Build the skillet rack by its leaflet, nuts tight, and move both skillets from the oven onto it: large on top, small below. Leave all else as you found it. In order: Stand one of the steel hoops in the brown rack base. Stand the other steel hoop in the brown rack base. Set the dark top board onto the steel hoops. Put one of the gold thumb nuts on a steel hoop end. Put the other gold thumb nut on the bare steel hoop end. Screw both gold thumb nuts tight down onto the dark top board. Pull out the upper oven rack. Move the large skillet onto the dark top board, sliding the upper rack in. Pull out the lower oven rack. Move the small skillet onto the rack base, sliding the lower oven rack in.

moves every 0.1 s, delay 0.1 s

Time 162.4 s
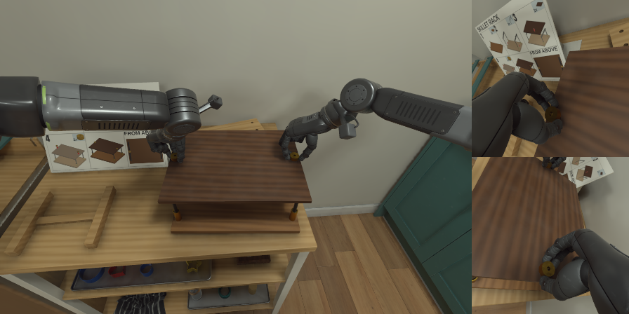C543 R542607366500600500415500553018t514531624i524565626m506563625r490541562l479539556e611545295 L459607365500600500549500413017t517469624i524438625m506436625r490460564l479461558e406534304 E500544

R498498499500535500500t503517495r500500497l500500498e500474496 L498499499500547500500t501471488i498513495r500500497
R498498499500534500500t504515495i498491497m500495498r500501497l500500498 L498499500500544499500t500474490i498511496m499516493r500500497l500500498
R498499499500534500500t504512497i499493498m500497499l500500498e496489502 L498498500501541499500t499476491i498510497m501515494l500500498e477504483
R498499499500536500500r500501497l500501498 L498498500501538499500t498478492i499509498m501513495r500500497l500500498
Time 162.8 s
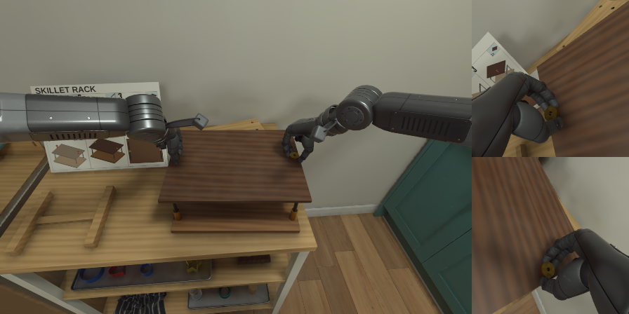C543 R542607366500600500443500582018t513530624i524564626m507562625r490541559l479540554e611537295 L459606365499600499495499400016t518468624i523438624m505437625r490460561l479460555e394535296 E500544

R499498500500539500500t504512497l500501498 L499499500500536499500t497480493i499507498m501511496l500499498
R499498500500540500500t505511497m500497499r500501498 L499499500500534499500t497482494i499506498m500511496r500499497l500499498
R498498500500542500500i498494498m500498499l500501499 L499499500500533499500t497487496i499503499m500509497r500499497l500499498
R498498500500544500500t505510497r500501499l500501499 L499499501500532500500t497487496m500508497l500499498
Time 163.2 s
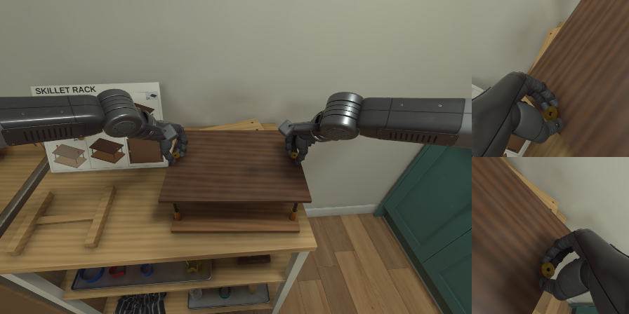C543 R542607366500600500494500600019t514529625i524563626m507563625r490542557l478541552e605537299 L459607365500600500447500415017t517469624i524438625m506436626r490459558l478459553e389538293 E500544

R498498501500546500500e468497521 L499499501500532500500r500499498
R499498501500548500500t505513497 L499499501500533500500t497487496i500502499
R499498501500550499500t505516496i499493499m499496499e459500522 L499499501500535499500
R499498501499551499500t505520494i499492498m499495498e456502521 L499499501499538500500r499498499
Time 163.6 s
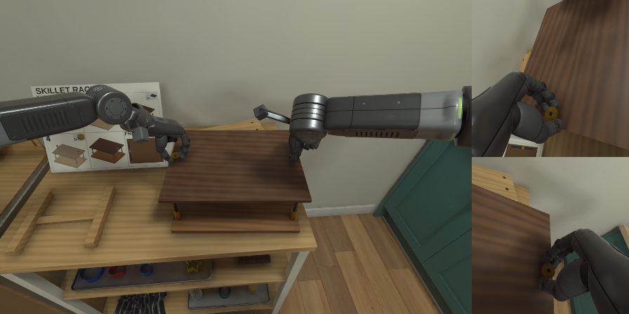C543 R542607366499600500562500579019t514529625i523563625m506563625r490543556l478542551e592536308 L458607366499600501412500453018t517470624i524437625m506436626r490458556l478458551e390546295 E500544

R499498501499551500500e456501518 L500499501499541500500t497486495i499504499m500509496
R500499501499548500500t505517495i499493497m500496498 L501499501499540500500t497484495i499505499m500510496
R500498500499532499500t505514496i499494498 L501498501500526499500t497483494m500511495
Rt506513497i499495499m501497499 L501498500500512499500t497481494i499506498
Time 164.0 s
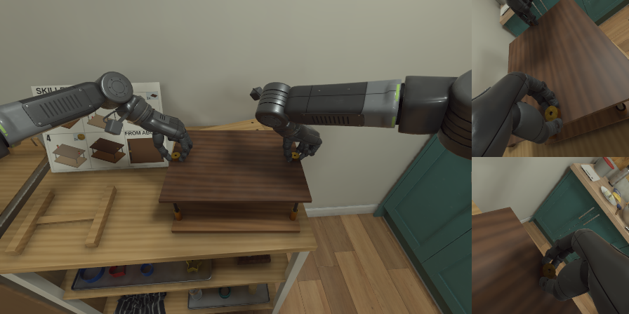C543 R542607366500600500596500529018t513530624i523562625m506563625r490543556l478542551e578538313 L458607366500600500400500501018t517469624i524437625m507436626r490457556l478458551e398551302 E500544

R500498500500503500500t506514496m500496498
Rt506515496i499494498 Lt497482494m499512495
Rt505514497 Lt497483494
Rt503507499i500497499m500498500 L501499500499499501500t498491498i499503500m499506498
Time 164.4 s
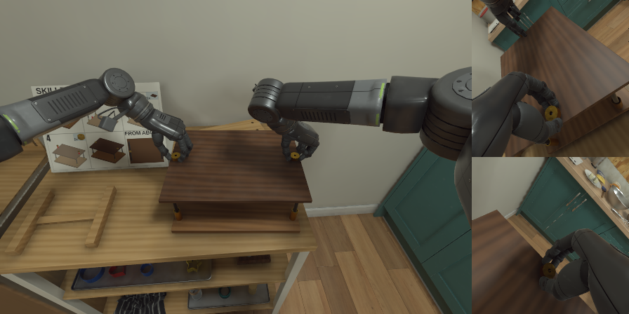C543 R542607366500600501596500527018t514530624i523563625m506564625r490543556l478542551e577538313 L458607365500600501400500503017t517469624i524438625m507436626r490457556l478458551e399552302 E500544

R501499500499498500500t500499500i500500501m501500500 L501499501499497501500t500499500i500500501m501500500
R501499500499488500500i500501500m501501500 L501499501500489500500t500501500i500499500m501499500
R501499499499471501500t500498500i500502500m500502500e521492492 L501499500500477500500t500501500i500498500m501498500e486491488
R500500498499457501500t500499500i500503500m500502500 L501499499499468500500t499502500i500498499m500498500
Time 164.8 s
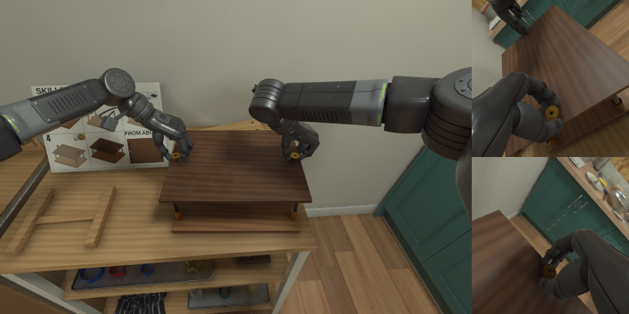C543 R542607367500600500590500545022t513527625i523563626m506566625r490543556l478542551e581537311 L458607366500600501401500488022t518471625i525435625m507434626r490457556l478458551e396550299 E500544

R501499497500451500500t500498500i500504500m500503500 L501499498499464500500t499502500i500498500m500497500
R502499497500449500500t501496499i500506500m500504500r500499502l500499503e540495481 L502498497500463500500t500504499i500497499m500497499
R502498497500450500500t501496499i500504500m500502500r500498506 L502498497501464500500t500503500m500497500
R501499498500452500500t501498500i500502500m500501500l501498506 L502498498501465500500t499502500i499499500m499498500r500502502l500501502e498473494
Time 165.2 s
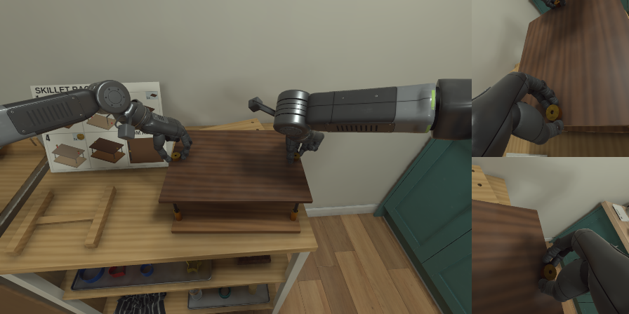C543 R542607366500600500548500588029t514525624i524569626m506569625r490542557l478541552e597534304 L458607365499600500415500447027t517474624i525432625m507431625r490457556l478458551e390543294 E500544

R501500499500455501500r500499503 L501500499500466499500t499501500r500501504l501502503
R502499500500458501500r500500502l500500503e527503482 L501499499500466499500i499500501m499500500r500502507l501502506e505484500
R502499499500460501500r500500502l500500502 L501499499499465500500t499501500i500499500l500500504e506494504
R501499499500463500500l500500502 L501498500500463500500i500499500r500501503l500500503
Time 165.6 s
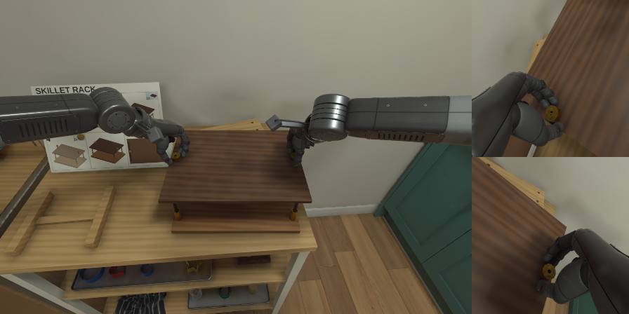C543 R542607366500600500480500598031t515523625i524569626m506569625r490541563l478540557e608535297 L458607365500600500455500411030t516475624i524431625m506430626r490459562l478460556e390536293 E500544

R500499499500465500500r500500502l501499502 L500499500500460500500r500500502l500500502
R500499500500467501500r500500502 L500499500501458500500r500500502
R501499500500467501500r500500502 L501499500500457500500e525495518
R501499499501467500500t500501500 L501499500500455500500r500500502l501500501
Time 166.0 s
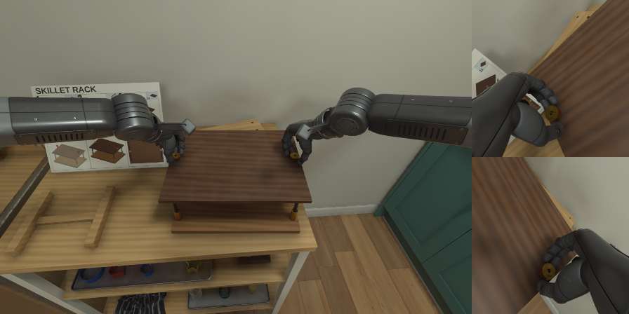C543 R542607366500600499442500582031t515524625i524569626m506569625r490540565l479539559e611539294 L459607365500600500503500400030t516476624i524431625m506430626r490459564l478460558e397535299 E500544

R501499499501467500500 L500498500500454500500
R500499499500465500500 L500499499500452500500e538500522
R500499499500463500500 L500499499500451500500r500501501l500501501
R499499498500461500500 L500499499500450500500e544502520
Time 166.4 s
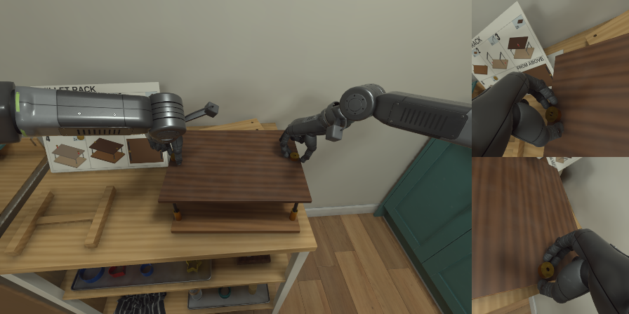C543 R542607366500600500411500546030t515524625i524569626m506569625r490540566l479539559e609547297 L458607366500600501563500422031t516476624i524431625m506430626r490459565l479460559e411535307 E500544

R500500498500458500500 L500500499499449500500e543505517
R499499499501466500500 L500499499499460500500
R498498499501481500500 L500499498500479500500
hold
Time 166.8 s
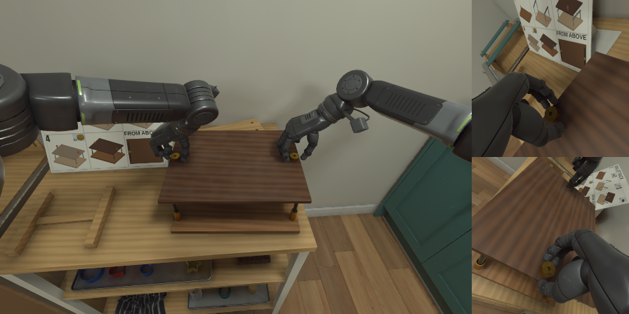C543 R542607366500600500400500496030t515524625i524569626m506569625r490540566l479539559e602552302 L459607365500600500597500474031t516476624i524431625m506430626r490460566l478461560e423537311 E500544

hold
R500499498500500500500 L499499499500500500500
hold
hold
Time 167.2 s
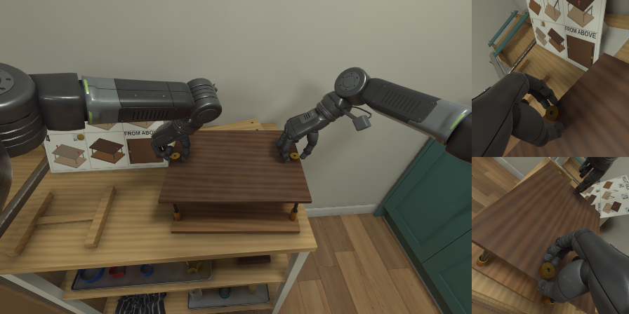C543 R542607366500600500400500496030t515524625i524569626m506569625r490540566l479539559e602552303 L459607366500600500597500475031t516476624i524431625m506430626r490460566l478461560e424537312 E500544

R499499500500502500500t500504500i500496500m500497500 L499499499500502500500t499498500i500502500m500503500
R499498499500503500500t500506500i500493500m500495500 L499499499500503500500t499495500i500504500m500506500
R499498498500504500500t500506500m500495500 L499498499500504500500i500504500
R500498498500506500500t500502500i500498500m500498500 L499499498500506500500t500496500i500504500m500506500
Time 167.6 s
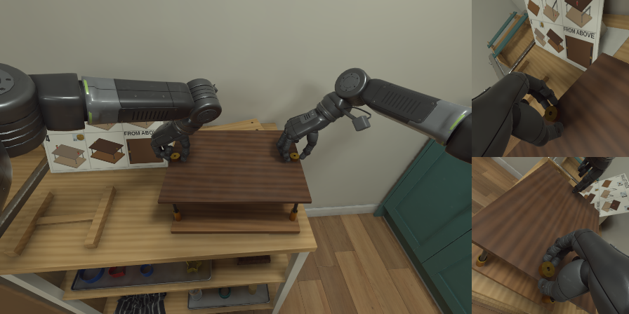C543 R542607366499600500400499499022t515528625i524565626m506565625r490540566l479539559e603552302 L459607366500600500596500472023t515472624i524434625m506434626r490460566l478461560e423537312 E500544

R500499499500515499500t501512497i499494498m500496498r500500499l500500499e509494494 L499499498500519500500i500502500m500502499
R500499499500525499500t503522492i498489496m500491496r500500497l500500498 L499499499500534500500t501490497i499504499m500506497r500500499l501499499e476490490
R499499498501533500500t503523492i498488496m500491496l501500497 L499499498500545500500t502482494i499507498m500509496r500500497l501500497
R499498498501536500500i498486496m500491497r500500497 L499498498500549500500t501484495i499506498m500508497
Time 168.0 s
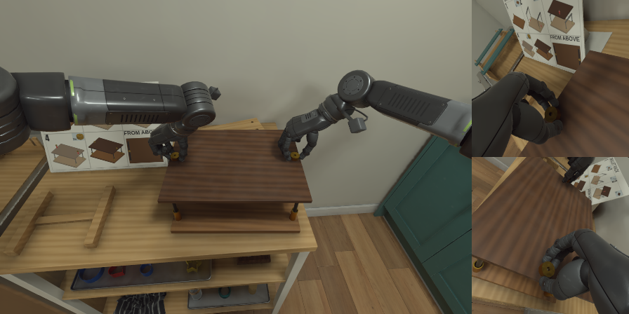C543 R542607366500600499403501524018t514532624i524565626m506563624r490540564l479539558e608548298 L459607365500600500582500442019t516470624i524437625m506436625r490460566l479461559e414533308 E500544

R498498499500536500500t504519494r500500497l501501497 L499499498500550500500t500483494i499506498m500510496r500500497l501500497e461497480
R498498499500535500500 L499498499500550499500t499481493i499507497m499511495r500500497l501499497
R498498499500534501500t504515495i498489497m499494498r500500497l500500498 L499498499500547499500t499479492i498508497m499512495
R498498499500534501500t503511497i499493498m500498499r500500497l500500498 L498498499500544499500t499476491i498510497m499513494r500500497l500500498e470503480
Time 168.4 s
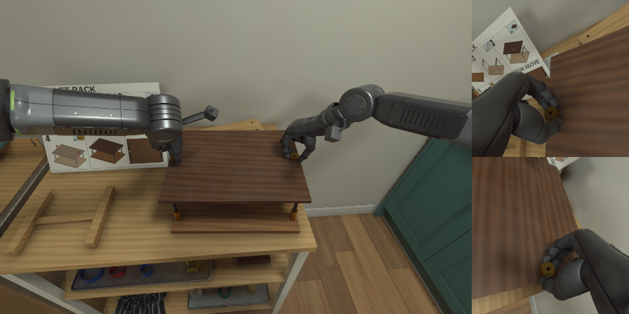C543 R542607366500600500430500571017t514531624i524564626m506562625r490540560l479540555e612540294 L459607365499600499518500402017t517469623i524438624m506436625r490460561l479460555e399534300 E500544

R498499499500535500500l500500498e495487502 L498498500501542499500t500474489i498511496m500515493r500499497l500500498
R498498499500536500500t504511497r500501497l500501498 L498498500501539499500m500515494l500500498
R499498500500539500500t504512497i498493498m500496499 L498498500500536500500t499475490m500514494r500499497l500499498
R499498500500541500500l500501499 L499498501500534500500i499510497l500499498
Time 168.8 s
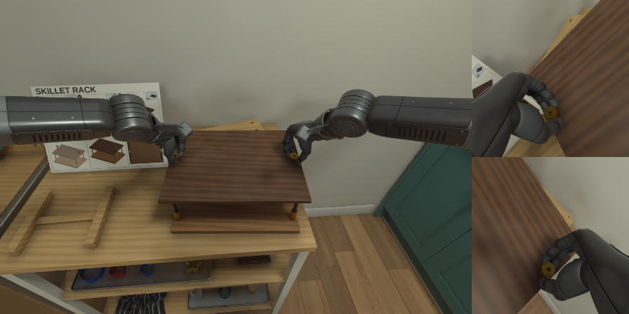C543 R542607366500600500466500594018t513530624i524564626m507563625r491541557l479540552e609536296 L459607365500600500469500405016t517468623i523438624m506436625r490459559l479460553e391535294 E500544

R498498500500543500500r499501499l500501499 L499498501500533499500t498476491i499509497r500499498
R499498500500544499500e471495520 L499498501500532499500t498477491m500513495l500499499
R499498501500546499500 L499498501500532499500t497479492i499507498m500512495r500499499
R499498501500547500500t505511497i499494498m500498499r500502499l500501500 L499498501500533499500t497480493i499506498m500511496r499499499
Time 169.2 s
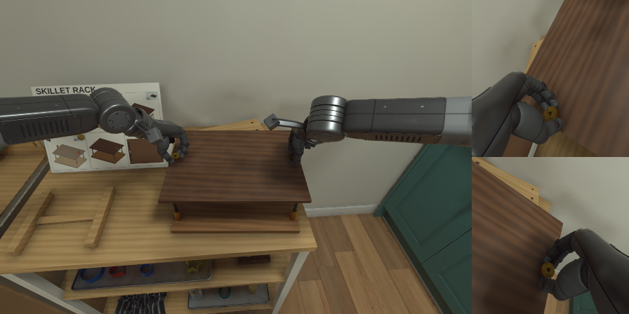C543 R542607366500600500524500597019t514529625i524563626m506563625r490542556l478541551e599535303 L458607365499600500429500429017t517469624i524438624m506436625r490459557l478459551e389540294 E500544

R499499501500550500500e459501522 L499498501499535499500t497481493r499498499
R499499501499550500500t505511497i499495499 L500498501499537500500t497482494m500510496
R499498501499552499500t505513497e455502518 L500498502500540500500t496483494i499506498
R500498501499548499500t505515496i499495499m499497499 L500498502500540499500
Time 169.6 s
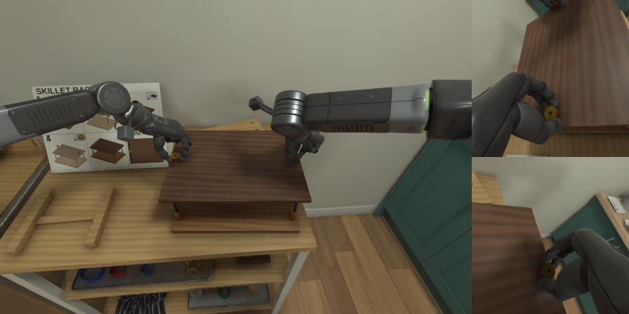C543 R542607367499600500585500552019t514529625i523562626m506563625r490543556l478542551e583536311 L458607366499600501402499479017t516469624i524438624m507436625r490457556l478459551e394549299 E500544

R500498500499532499500 L501498501499527499500t496482494
R500499500499514500500t505514496m500496498 Lt496481493m499511495
Rt505512496 Lt497479492i498507498m499512495
Rt505512497
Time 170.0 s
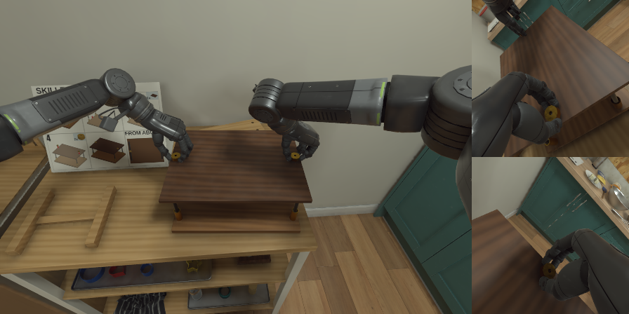C543 R542607366500600500596500527018t514530624i523563626m506564625r490543556l478542551e577538313 L458607365500600500400500503017t516469624i524438624m506436625r490457556l478459551e399552302 E500544

Li498508498
Rt502506499i500497499m500498499 L501498501500499500500t498489497i499504499m500506498
R500499500500498500500t500501500i500501500m499500500 L501498501500497500500t500501500i501500500m500501500e499496499
R500499500500487501500t500499500m500501500e508493497 L501498501500489500500i500499500m500499500e493494497
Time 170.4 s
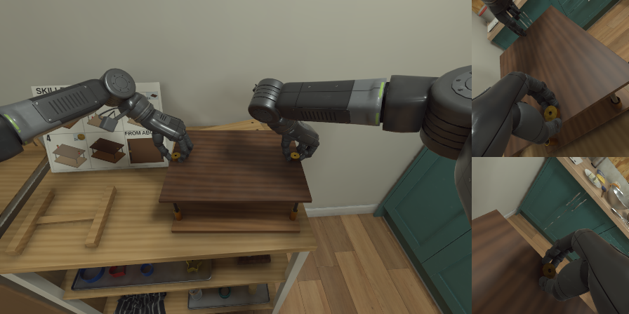C543 R542607367500600501596499528020t514529625i524563626m506564625r490543556l478542551e577538313 L458607366500600501400500502018t516470624i524437625m506435626r490457556l478459551e399551302 E500544

R501499499499471501500t500499500i500502500m500502500 L501498501499477500500t500502500i500498500m500498500
R501499498499457500500t501498500i500503500m501502500 L500499500499467500500t499501500i500498500m500498500
R501499497500451500500t500498500i500503500m500503500e538492484 L501498498500463500500t499502500i500498500m500497500e483484483
R501498497500450500500t500496500i500505500m500504500r500498504l501498502 L502498497501464500500t499502500i500499499m500497500
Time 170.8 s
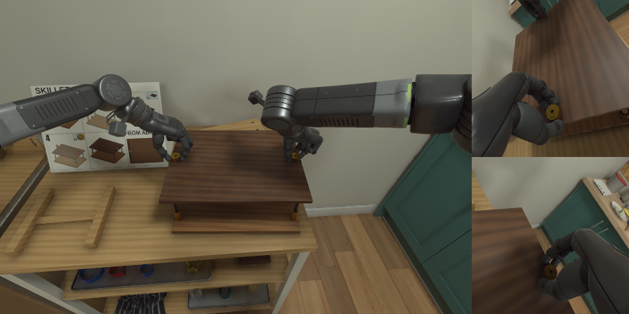C543 R542607366500600500570500572025t514526625i523566626m506567625r490543556l478542551e589534308 L458607365499600500407499463024t516472624i525433625m506433625r490457556l478459551e392547296 E500544

R502499497500450500500m500502500l500499503 L502498498501465499500t500502500
R502500498500451500500t501498500r500498507l501498505e537502479 L502499499500465499500e499474494
R502499499500454500500r500500504l500499504 L501499499499466499500t500502500i500499501r500502504l500500503
R501499499500457500500r500500504 L501499499499466500500t499502500i499498501r500501503l500501503e504484500
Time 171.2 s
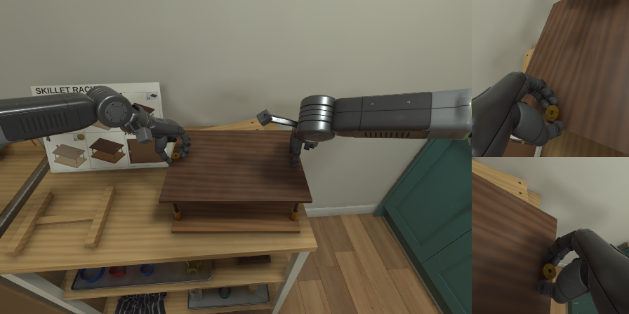C543 R542607366501600500501500600031t515524625i524570626m506569625r490541562l478540556e603534300 L458607365500600500439500420028t516474624i524432625m506431625r490458558l478459552e390536293 E500544

R501499499500461501500r500500502l500500502 L501499499500465500500r500502507l501502506
R501499499500463501500r500500502 L501499499500462500500r500500504
R501499500500465501500r500500502l500500502 L500498500501460500500r500500504l500500503
R501499500500467500500 L500498500501459500500r500500502l500500502
